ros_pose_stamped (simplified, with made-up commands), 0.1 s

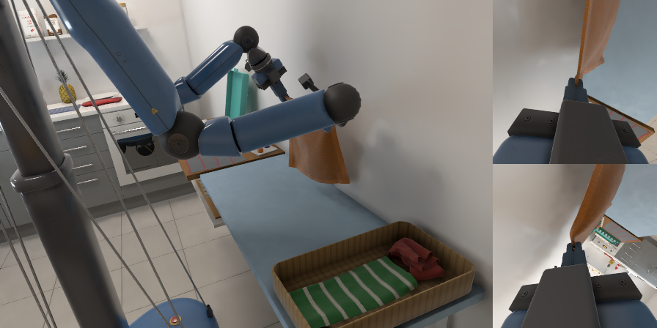R 600 -180 296, 38 85 -36, -70 0 -72, 3. L 601 61 302, 50 0 -87, -87 0 -50, 3. Base. Camera 144 -899 540, 27 88 -40, 93 -34 -11
right_pose: {position: {x: 0.6002, y: -0.1802, z: 0.2965}, orientation: {x: -0.701, y: 0.434, z: 0.078, w: 0.560}}
right_gripper: {position: 0.0035}
left_pose: {position: {x: 0.6009, y: 0.0607, z: 0.3019}, orientation: {x: -0.682, y: 0.684, z: -0.182, w: 0.183}}
left_gripper: {position: 0.0028}
base: {forward: 0.0000, left: 0.0000, turn_left: 0.000}

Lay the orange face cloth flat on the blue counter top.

right_pose: {position: {x: 0.6023, y: -0.1808, z: 0.2963}, orientation: {x: -0.688, y: 0.443, z: 0.100, w: 0.567}}
right_gripper: {position: 0.0000}
left_pose: {position: {x: 0.6028, y: 0.0599, z: 0.3021}, orientation: {x: -0.683, y: 0.683, z: -0.183, w: 0.183}}
left_gripper: {position: 0.0000}
base: {forward: -0.0001, left: 0.0001, turn_left: 0.000}
